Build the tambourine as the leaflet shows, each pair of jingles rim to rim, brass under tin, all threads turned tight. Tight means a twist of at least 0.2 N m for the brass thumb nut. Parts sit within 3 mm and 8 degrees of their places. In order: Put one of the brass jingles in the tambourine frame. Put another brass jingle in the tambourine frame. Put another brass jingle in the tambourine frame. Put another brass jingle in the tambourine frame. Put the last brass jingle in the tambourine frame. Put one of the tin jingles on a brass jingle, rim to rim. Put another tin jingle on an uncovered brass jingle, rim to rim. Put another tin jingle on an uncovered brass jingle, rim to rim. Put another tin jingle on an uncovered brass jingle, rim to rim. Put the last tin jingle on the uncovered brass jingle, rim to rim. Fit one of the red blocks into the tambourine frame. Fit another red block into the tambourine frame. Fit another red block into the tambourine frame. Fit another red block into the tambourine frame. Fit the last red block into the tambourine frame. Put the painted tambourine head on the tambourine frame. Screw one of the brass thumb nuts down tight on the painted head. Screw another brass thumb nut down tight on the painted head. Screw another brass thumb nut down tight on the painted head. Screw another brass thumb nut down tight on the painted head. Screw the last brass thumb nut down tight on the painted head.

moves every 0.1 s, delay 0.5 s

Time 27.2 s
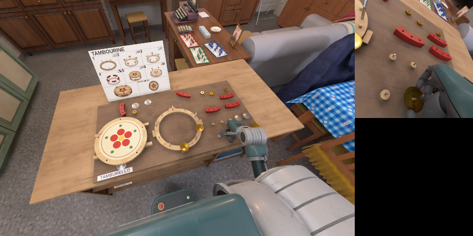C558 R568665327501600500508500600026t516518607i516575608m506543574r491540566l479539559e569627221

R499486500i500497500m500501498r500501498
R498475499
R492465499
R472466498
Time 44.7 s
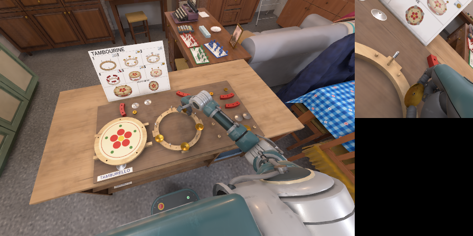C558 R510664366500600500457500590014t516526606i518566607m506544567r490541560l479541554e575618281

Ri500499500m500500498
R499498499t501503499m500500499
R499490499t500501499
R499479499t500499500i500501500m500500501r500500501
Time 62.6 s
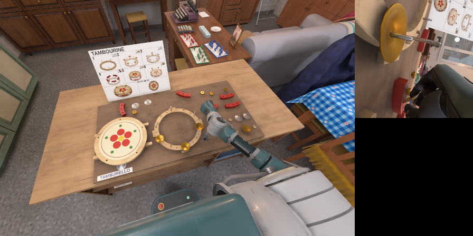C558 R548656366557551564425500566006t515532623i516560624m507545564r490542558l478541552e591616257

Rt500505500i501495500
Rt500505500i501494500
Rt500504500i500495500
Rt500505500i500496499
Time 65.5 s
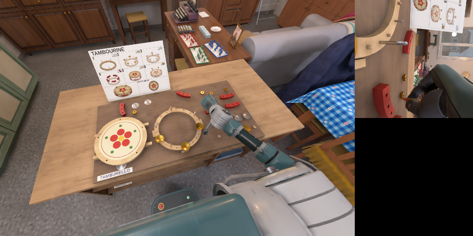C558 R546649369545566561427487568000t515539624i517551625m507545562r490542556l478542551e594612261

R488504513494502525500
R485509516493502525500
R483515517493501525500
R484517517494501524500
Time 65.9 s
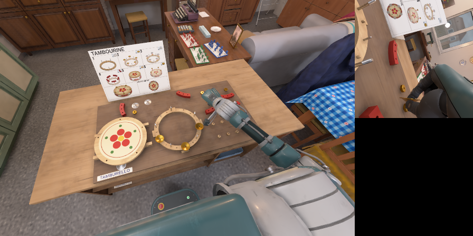C558 R541647372520583552437470571000t515539624i517551625m507545562r490542556l478542551e597608264

R487516512496501519500
R491510508497501513500
R495505502499501506500
R497501500
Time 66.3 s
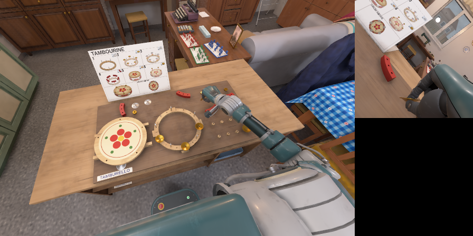C558 R536649378490589544451457576000t515539624i517551625m507545562r490542556l478542551e596606269

R498501497500500500500
hold
hold
hold
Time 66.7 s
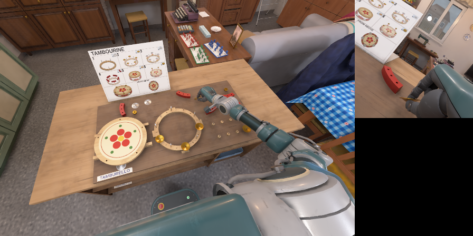C558 R529655383467586538464451580000t515539624i517551625m507545562r490542556l478542551e595603277

hold
R498499498
R497499497
hold
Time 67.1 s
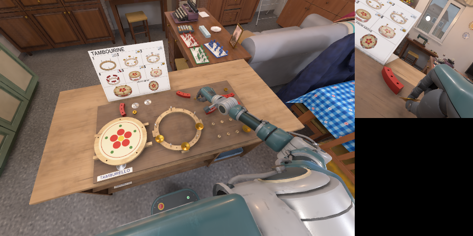C558 R529655383466586538466451580000t515539624i517551625m507545562r490542556l478542551e594603278

hold
hold
hold
R499504499t502511496r500501500
R500510499
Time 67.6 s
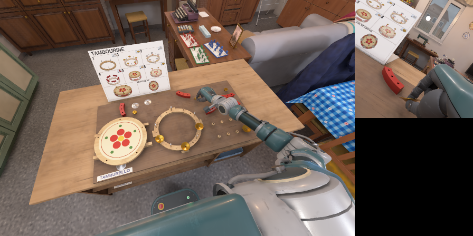C558 R529655383466586538466451580000t515539624i517551625m507545562r490542556l478542551e594604278

R500512499
R499509499
R499505498
hold
hold
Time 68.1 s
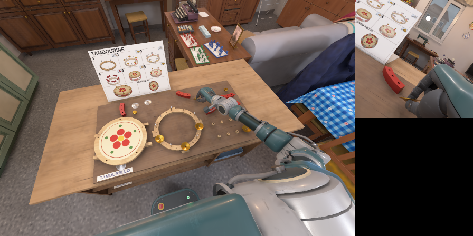C558 R529657383466586538466451580000t515540624i517551625m507545562r490543556l478542551e594604278

Rt501507498i501493498
Rt500503499i500498499
Rt500499500i500500499
Rt500499500i500502500
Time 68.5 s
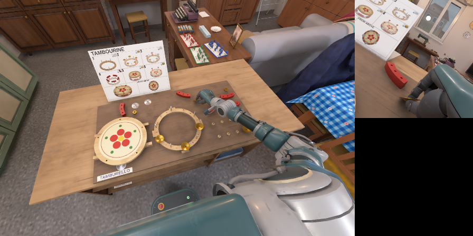C558 R529660383466586538465451580000t515540624i517551625m507545562r490543556l478542551e593604279

Rt501500499i500504500
Rt500499499i499507501
Rt500496499i498511500m500500502r500499501l500499501
R499499498t500491500i498517499m500499506r500500503l501498504
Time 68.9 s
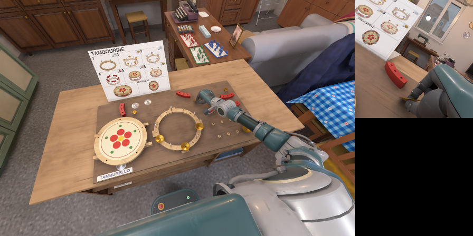C558 R529660383466586538465451580000t515538624i517551625m507545562r490543556l478542551e593604279

R503499495t500493500i499510498m500497505r500498506l500499503
R507499492t500497501i500505500m500500505r500499503l500498505
R511499489i500499501m500501504r500497504l500500503
R510497489t500501500m500500505r500498503l500500503
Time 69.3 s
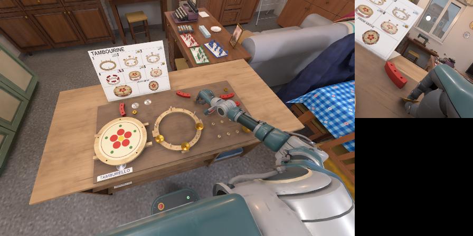C558 R529660383466586538465451580000t515536624i517552626m507545562r490543556l478542551e593604279

R510490490r500499503
R506483492m499500502r500500502
R502479496497500497500m499501502r500501502l501499502
R496480500493500494500
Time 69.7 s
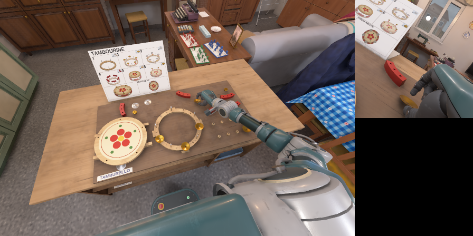C558 R531660382466586538465451580011t515528624i515565625m507543569r490541561l478540556e595603278

R492483505487500488500m500500501
R489487508482499484500
R488488510480500482500
R488490510481500482500
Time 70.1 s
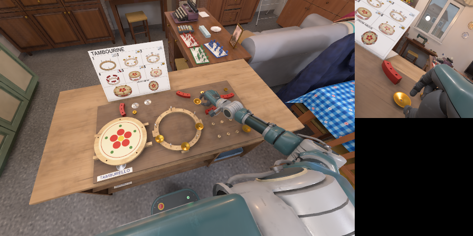C558 R535656379466586538466451580009t515529624i515564626m506543573r490539565l478540558e599600274

R490493507484500485500
R493495505489499489500
R496498501494500494500
hold
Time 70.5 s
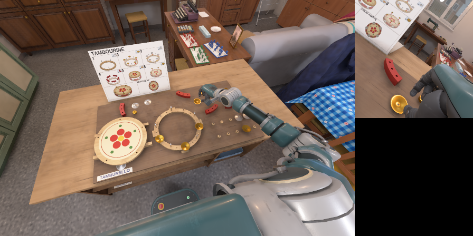C558 R532650381484597517458478588009t515529624i515564626m506543574r490540566l479539560e595599283

hold
hold
R499499499
hold
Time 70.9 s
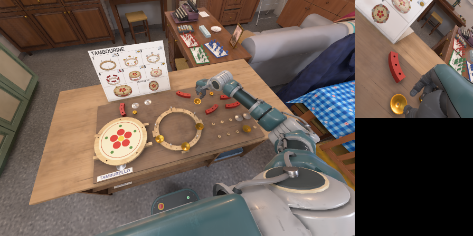C558 R530648383500600501456499590009t515529624i515564626m506543574r490540566l479539560e589598292

R500500500
R500500500
hold
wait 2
R499491499
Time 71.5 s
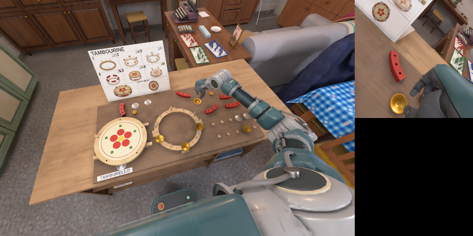C558 R530648383501600501457500590009t515529624i515564626m506543574r490540566l479539560e588598293

R499484499
R500485499
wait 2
R499499499
hold
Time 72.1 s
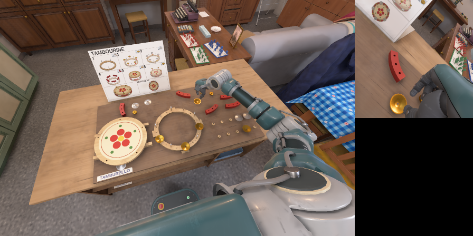C558 R530647384500600501457500590009t515529624i515564626m506543574r490540566l479539560e588597293

Rt500499500i500502500
Rt500490502i499513502
Rt500476502i499527501
Rt500466499i500535498
Rt500469497i501528496
hold
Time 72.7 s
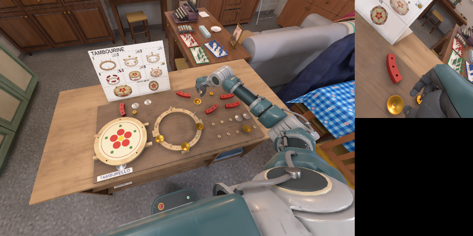C558 R530644384500600501457500590009t515529624i515564626m506543574r490540566l479539560e588596294

hold
Ri500501500
hold
R499500499t500510502i500495502
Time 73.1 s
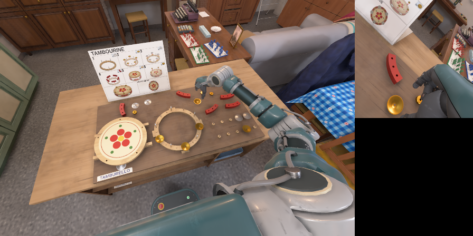C558 R530644384500600501457500590054t515501626i515597626m506543574r490540566l479539560e588596294

R499502499t500515501i500490501
R499505499t500514499i500488501
R499508499t500510494i500488496
R499510500t500510488i500488488
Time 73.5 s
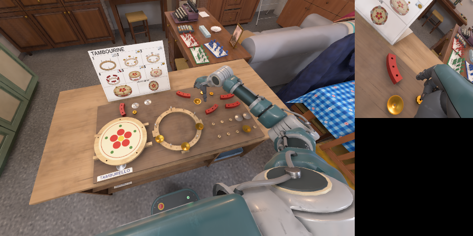C558 R530644384500600501457500590072t515488623i516606624m506543574r490540566l479539560e588596294

R499512501t500511485i500487483
R499513501t501507496i500497498m500500499
R499515501t500500498i500501498m500501500
R499515500500500500500t500499498i500500498m500501500
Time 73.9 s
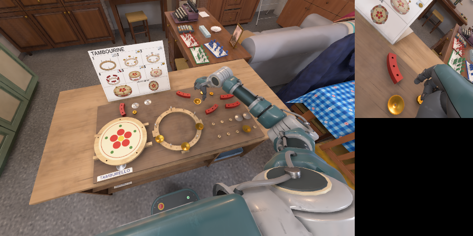C558 R530646384500600501457500590049t515504624i516593625m506543574r490540566l479539560e588597294

R499514500t499502497i500496496m500500499r500500499l500500499
R499511500t499505499i500494499m500500497r500500497l500500497
R499509500t500500498i500500498m500499500r500500501l500499500
R499507500t500499501i500500499r500500501l500500501
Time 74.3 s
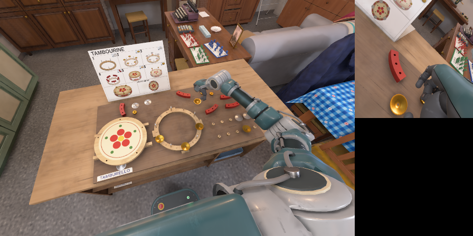C558 R530652385501600501457500590033t516515613i516581615m506544574r490540566l479539560e586599293

R499505500t500502500i500498499m500500498r500501498l500501499
Rt500499499i500501500m500500501r500500501l500500501
Rt501502498i500499499m500501500r499500500l501500500
Rt501504499i501497499m500500497r500500498l500500498
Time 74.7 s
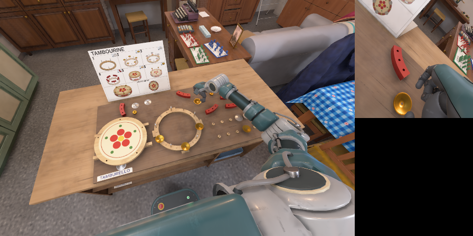C558 R530656385500600500457500590028t515517610i516576611m506544572r490540564l479539558e585600293

Rt501504499m500500497r500500497l501500497
Rt501504498i501496497m500500497r500500497l501500497
Rt500496499i499504499m500500504r500500502l500500502
Rr500501503l500500502
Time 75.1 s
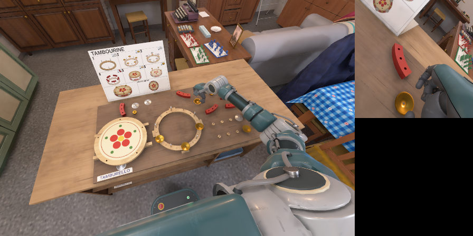C558 R530658385500600500457500590028t515517609i516577610m506543573r490540565l479539559e584601293

hold
Rr500500502l500500502
hold
hold
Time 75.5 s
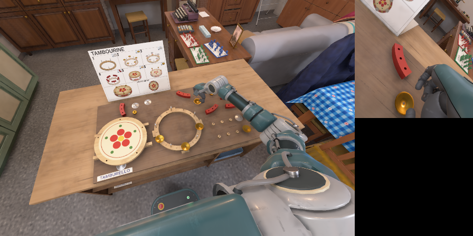C558 R530658385500600500457500590022t516521607i517573607m506544570r490540562l479539556e584601293

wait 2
R499507498501500500500
R500514498502500501500
R500520498
R500519499
R499516499501500500500
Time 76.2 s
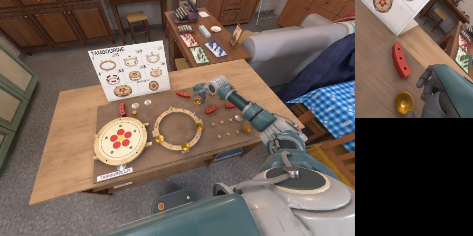C558 R530658385500600500457500590029t516516607i516578608m506544574r490540566l479539560e584601293

R499510499
R500504499
R500502498
hold
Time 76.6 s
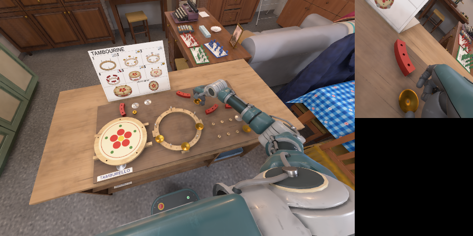C558 R530664385499600502457498590030t516516607i516578608m506544574r490540566l479539560e583603292

hold
Rt501505500i501496500
hold
Rt501505500i501495500
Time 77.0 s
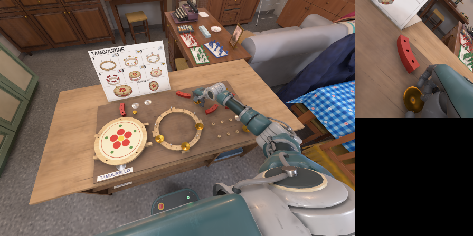C558 R530668386499600503457497590029t516517607i516578608m506544574r490540566l479539560e582605292

Rt499500500i500499500
Rt500502500i500497499m500500499r500500499l500500499
Rt500505499i501495498m500500497r500500497l501500497
Rt500506499i501494498
R499500499i501494498m500500497r500500497l501500497
R499496498t500506499i500495499m500500497r500500497
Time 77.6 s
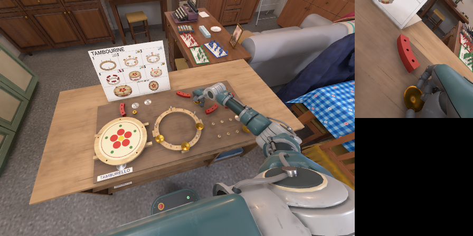C558 R530668386500600502457498590025t517519607i517575608m506544574r490540566l479539560e582605292

R499490498t500504500i500497500m500500497l500500498
R500479498m500500497r500500497l500501498
R498467498t501504499i501496499r499501498e510486504
R489457490499500500500
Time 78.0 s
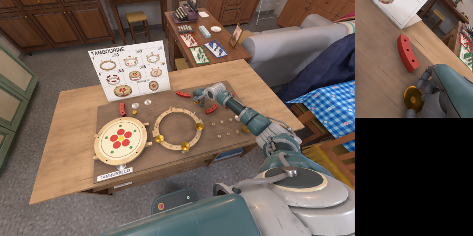C558 R530668386499600503457497590024t516519606i517573607m506544571r490540563l479539557e582605292

R478456480
R464469468499500499500
R455487461499500499500
R454507460
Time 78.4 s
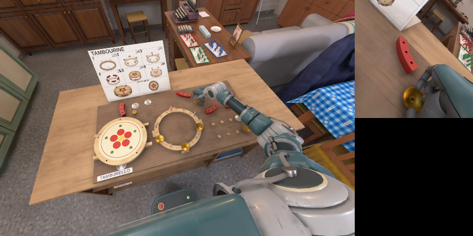C558 R530663385499600503457497590022t516521606i517573608m506544568r491540560l479540554e584602292

R461517466
R476522478499500500500
R489521490
R498515497t500505499i500494498m500501499r500501499l500500499
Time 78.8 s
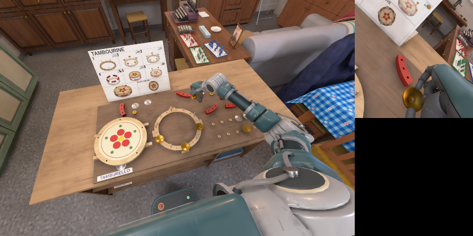C558 R523649379500600502457498590022t517521606i517573608m506544567r490541559l479540554e586600292

hold
Rt500506499i501493498m500500497r500501498l500501498
Rt500504499i501495499m500500498r500501498
hold
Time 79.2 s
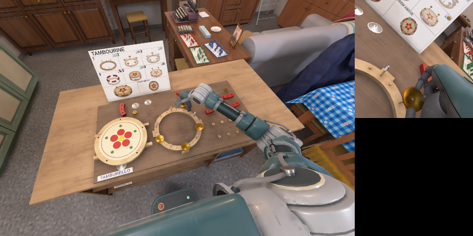C558 R507655365500600501457499590022t517521606i517573608m506544567r490541559l479540554e582608289

Rm500500501r500500501l501500501
hold
R500500500t500506499i501494498m501500500r500501500
Rt500507498i501493497m500500499l500500499
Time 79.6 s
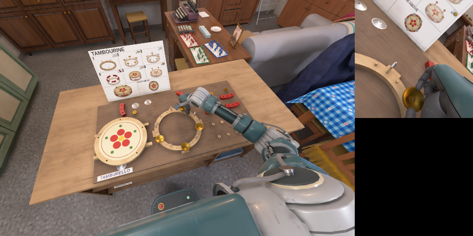C558 R507658365500600501457500590023t517521606i517573608m506545565r490542558l478541553e581608289

R500501500
Rm500501498r500500498
R499501499
hold
hold
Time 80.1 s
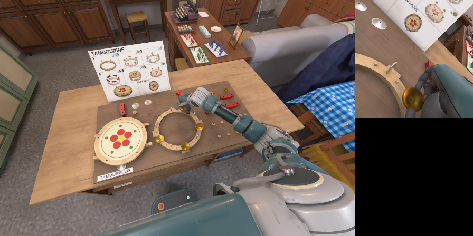C558 R507658365500600501457500590023t517521606i517573608m506544565r490542558l479541553e581608289

R500500499
hold
hold
hold
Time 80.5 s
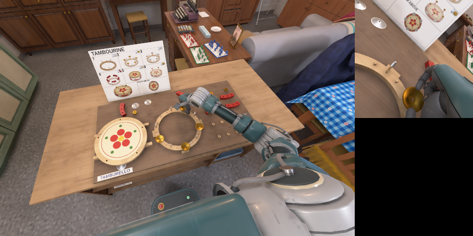C558 R507658366500600501457500590023t516521606i517573608m507545563r490543557l478541552e581608289

R499499498
hold
R499500498
R500501499
R499502499
R499503499
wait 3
